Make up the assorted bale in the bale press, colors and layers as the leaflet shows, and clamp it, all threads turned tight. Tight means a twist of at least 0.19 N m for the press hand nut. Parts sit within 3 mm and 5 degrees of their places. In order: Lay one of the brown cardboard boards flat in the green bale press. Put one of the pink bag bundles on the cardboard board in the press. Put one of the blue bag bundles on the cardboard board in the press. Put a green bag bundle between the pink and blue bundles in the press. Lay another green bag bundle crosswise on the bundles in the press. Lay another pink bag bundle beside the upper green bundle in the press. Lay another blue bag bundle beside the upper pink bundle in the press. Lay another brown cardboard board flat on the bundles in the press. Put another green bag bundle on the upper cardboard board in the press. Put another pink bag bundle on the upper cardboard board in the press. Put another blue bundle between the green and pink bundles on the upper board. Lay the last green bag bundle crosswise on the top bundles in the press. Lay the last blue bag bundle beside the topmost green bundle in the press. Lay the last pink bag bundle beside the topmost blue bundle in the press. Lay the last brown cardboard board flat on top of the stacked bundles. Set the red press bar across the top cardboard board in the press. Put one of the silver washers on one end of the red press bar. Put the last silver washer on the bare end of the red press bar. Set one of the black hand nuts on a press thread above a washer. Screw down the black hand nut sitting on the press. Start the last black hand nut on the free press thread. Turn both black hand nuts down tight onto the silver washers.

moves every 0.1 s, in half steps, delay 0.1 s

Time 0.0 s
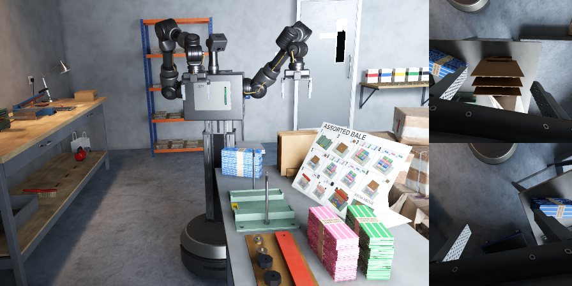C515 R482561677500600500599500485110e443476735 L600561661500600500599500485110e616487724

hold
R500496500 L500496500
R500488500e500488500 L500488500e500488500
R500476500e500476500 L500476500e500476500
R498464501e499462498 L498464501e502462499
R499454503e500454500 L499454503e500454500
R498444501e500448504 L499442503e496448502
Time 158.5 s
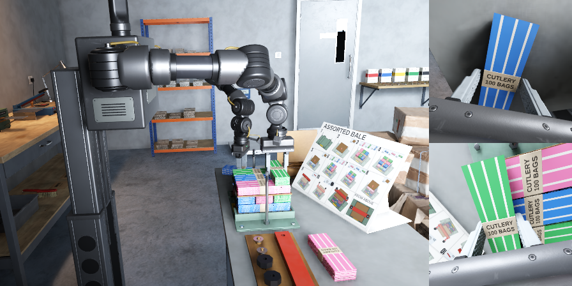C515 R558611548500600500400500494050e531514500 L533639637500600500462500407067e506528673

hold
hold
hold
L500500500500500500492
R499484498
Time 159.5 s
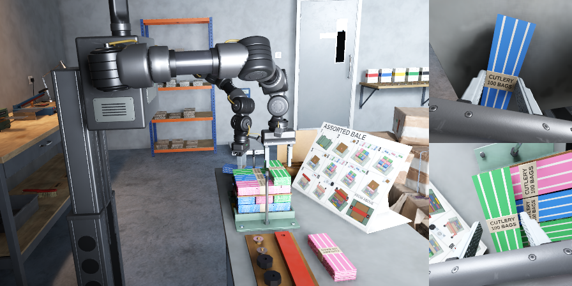C515 R559601543501600499400501494067e532507494 L533636638500600500462500407049e506526674

R530456385 L506406430500458500500e526448476
R530472380500496500500 L507410416500448500500
R533492378 L507414410501442502500
R533512381500496500500 L507418407501440502500
R533534387 L509416406500440500500
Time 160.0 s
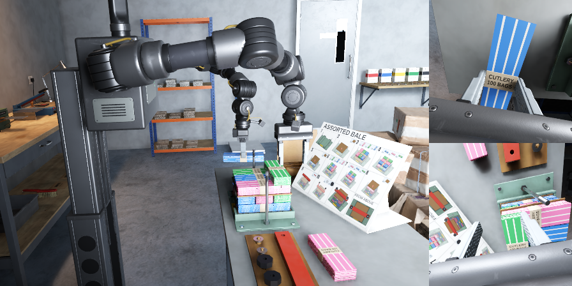C515 R566592516501600500400501491067e531498472 L534616622500600500495500400050e511515669

R529556396500496500500e493528450 L506418408500440500500
R526574404 L505416406498440501500e534442429
R525580407500496500500 L507418407498440501500e532424424
R524584410 L507424403500438500500e530416407
R526582409e493566477 L507434398500434500500e525430403
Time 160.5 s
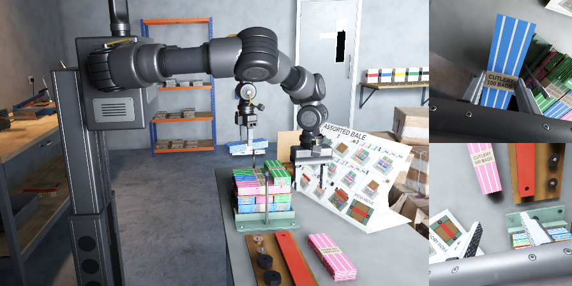C515 R574606491500600500401500489067e529506460 L536596600500600500543500410050e519502653

R524584410499498498500e493574481 L507452389500430500500
R524582408499496498500e493576490 L508472382498424501500e521480394
R521572420e493572499 L508490377498422501500e518492384
R518556437e495560507 L510500377500420500500e515502381
R512536461 L508506377500420500500e510516377
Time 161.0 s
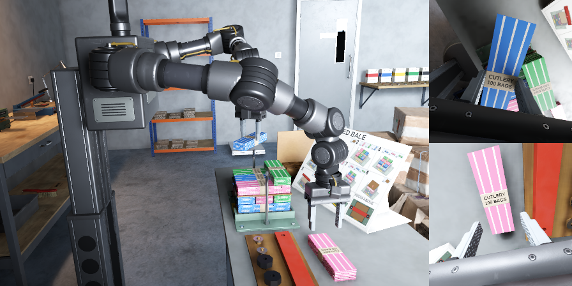C515 R579625470500600500401500486067e528523457 L538586573500600500586500449050e525492628

R505516482 L507510378500420500500e502512378
L507532401499436498500e499524398
L503570438499460498500e500550428
R501500502500500500500 L501590475499482498500
L501584497
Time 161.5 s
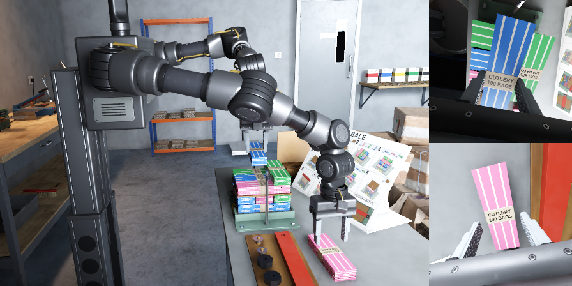C515 R580630464500600500401500486067e527528458 L540592548500600501600500503050e526498602

R502500504 L502556504
hold
L497504499500500500500
L497498499
hold
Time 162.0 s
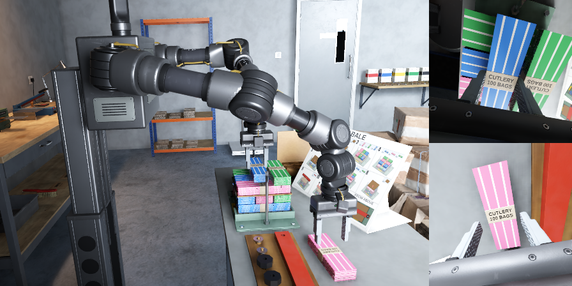C515 R581630465500600500401500486067e527528458 L540605547500600500600499505050e527507599

hold
hold
R499500503 L501500502
R497500504 L499500503
hold
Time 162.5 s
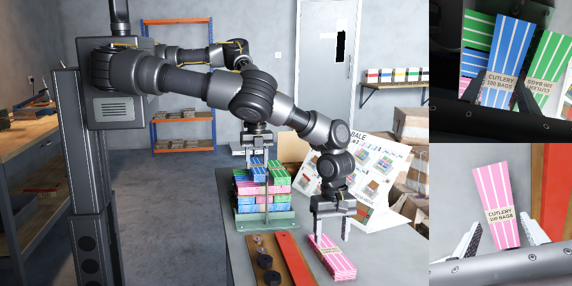C515 R581630465500600500401500486067e527528458 L540605547500600500600500505050e527507599

hold
hold
R503520501500502500500 L500506500
R502540499 L500514500498500501500
R500552500500502500500 L500518500
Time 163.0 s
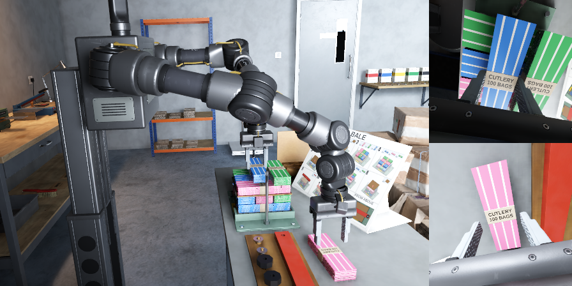C515 R581632465500600500401500487067e527529459 L540605547500600500600500505050e527507600

R502544499 L501516502
R501528502 L500508500
hold
hold
hold
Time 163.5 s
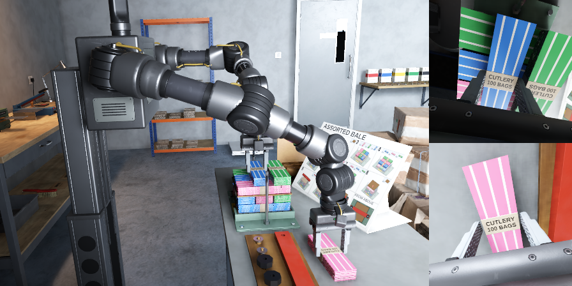C515 R581640465500600500401500487067e527537465 L540608547500600500600500505050e527510600

L500500500
R500500500
hold
hold
L500500500500500500512
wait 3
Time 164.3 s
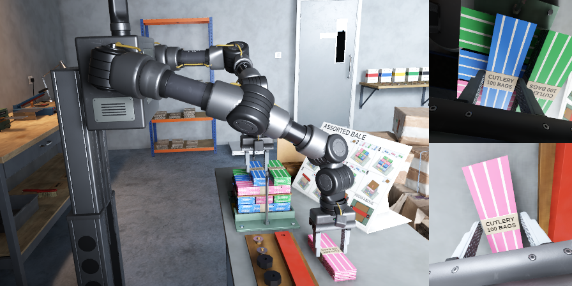C515 R581640465500600500401500487067e527537465 L540608547500600500600500505061e527510600

L498498501501500493500
L498494501503500479500
L498490501502500468500
L497490499500500464500
L500492500500500473500
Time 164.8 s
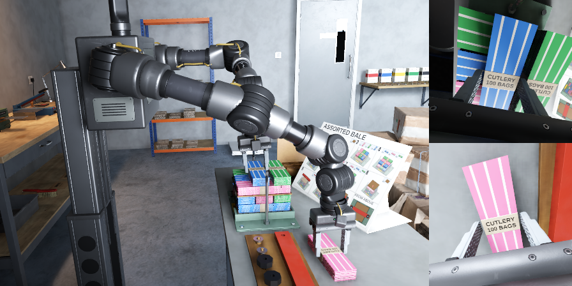C515 R581640465500600500401500487067e527537465 L540607547511599501599489505062e527508600

L502496499502500486500
R500500500 L507498501e498492492
L512500501e499492498
L514500502
L513500503
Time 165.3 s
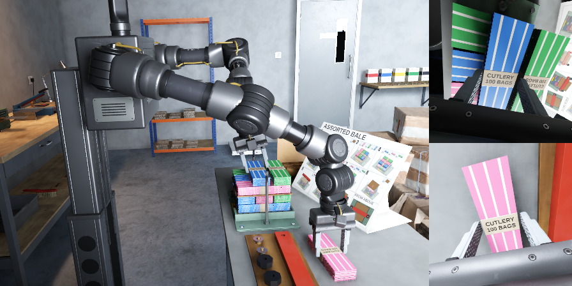C515 R581640465500600500401500487067e527537464 L541606547523597501597477505062e526507598

L510500502
hold
hold
hold
hold
hold
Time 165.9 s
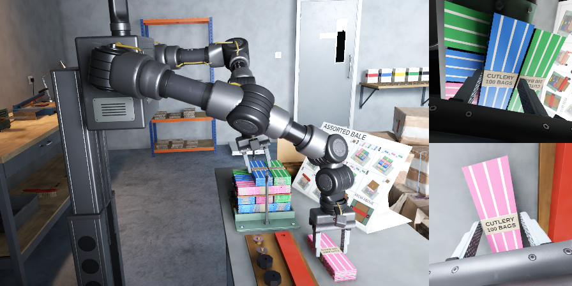C515 R581640465500600500401500487067e527537464 L543606548523597501597477505062e526507598

L497500499
hold
hold
L499498498
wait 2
R500500500500500500480
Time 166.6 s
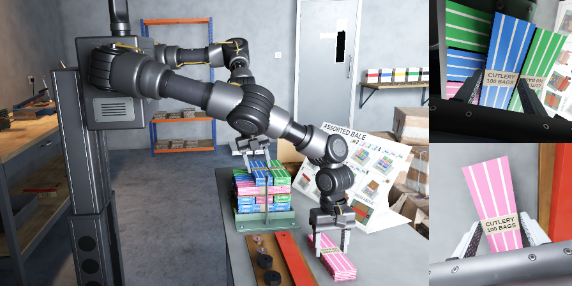C515 R581640465500600500401500487067e527537464 L542606547523597501597477505062e526507598

hold
hold
hold
R500498500 L498496501
L492478506496506500500
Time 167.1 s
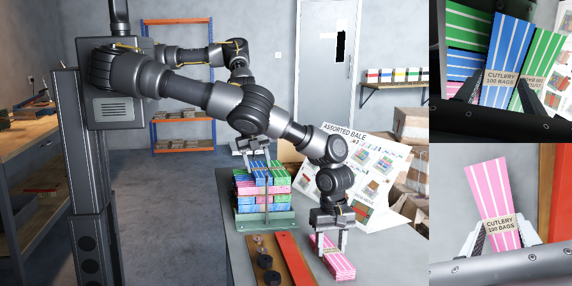C515 R581640465500600500401500487051e527537465 L542606547523597501597477505062e526507598

R500492500 L485460514490514498500
R498470501500500500495 L474464537474536497500
R496446506 L461482562457560495500
R487424520 L458494586449572487500
R477412538498502501500 L458496595447572479500e439564769
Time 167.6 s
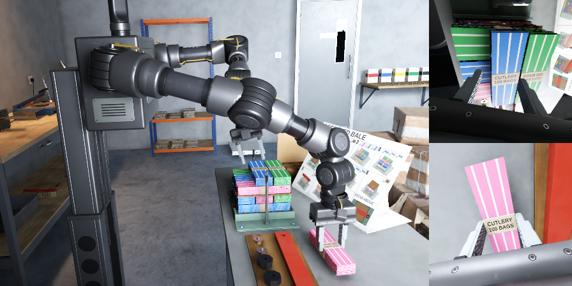C515 R581633465500600500401501487050e527533461 L537600554523594476595473483062e528504619

R467408550 L468494598452560466500
R460410554 L478492600455548451500
R454414556 L492494605465534435500
R454414561503502501500e495436480 L509502612477520422500
R454412565e497438490 L524516620495510413500e342586619
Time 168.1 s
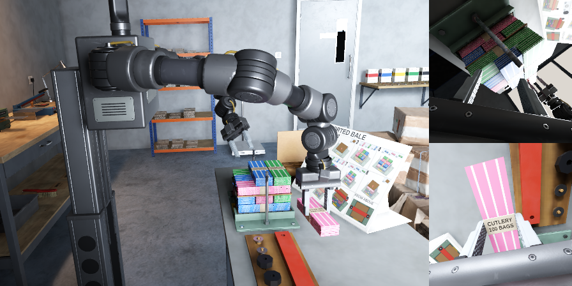C515 R572612478501600499401501488050e526516450 L532599578534569436564433462062e504522677

R453408568501502502500 L536534627516502411500
R452408571e500434509 L545546627538494414500
R450416570501502502500e502430521 L550554623556488419500
R444428577e503438530 L553554621571484422500
R438448587501504502500e506448539 L552550624583478430500
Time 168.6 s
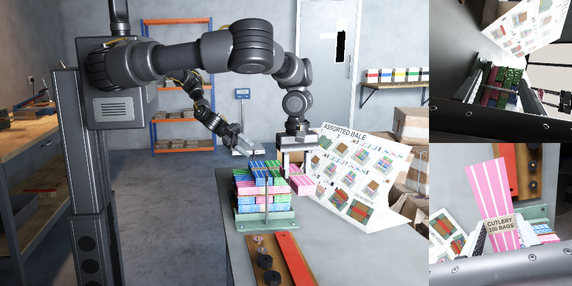C515 R561591494501600500401501490050e525500450 L541607607573545449510419442062e476540694

R433468598e511460555 L552542626591474435500
R429486600e515478562 L548532624597472443500
R428498603499502503500e519496569 L554524614594470451500
R428504603e519502578 L570518597582472459500
R431504599500504500500 L579516570561478470500
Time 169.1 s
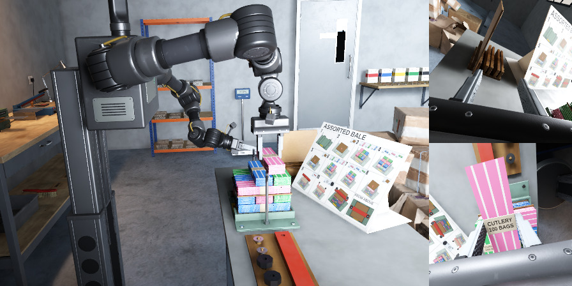C515 R545586517500600500400500492050e528492462 L554615635597525493499478402062e473558687

R429504600 L577514542536486482500
R428504603 L556510519517494494500
R429508600501502502500e505506600 L528504506
R440528586e502512590
R460566555e504542567
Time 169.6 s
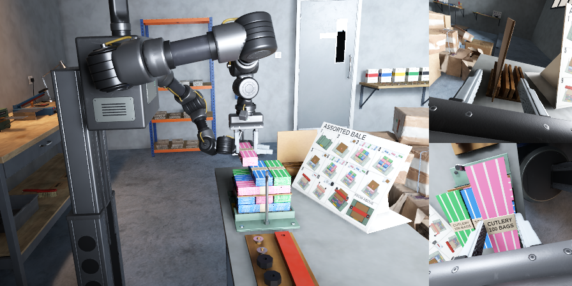C515 R528587541500600500400500494050e531494483 L568617643599514505505500400062e478565678

R481590525e506564539
R496584504e505566515
R501558497e502546508
R501528497
hold
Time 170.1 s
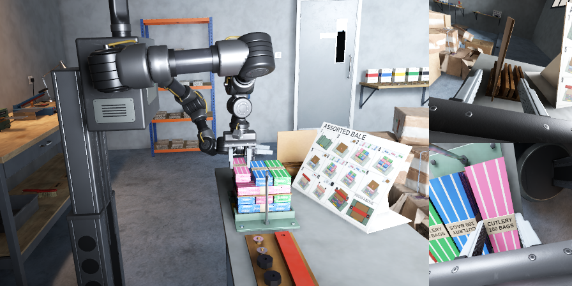C515 R525604546499600500400499494050e532506493 L568617642599515505505500400062e478566678

hold
hold
hold
hold
L501500497
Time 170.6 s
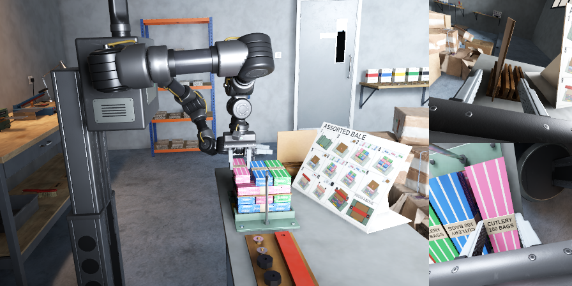C515 R525605546500600500400500494050e532506493 L568617642599514505505500400062e478565678

R499498498 L501500497
hold
hold
hold
R500508500 L518502500499500498460
R500516500 L534504501e518498482
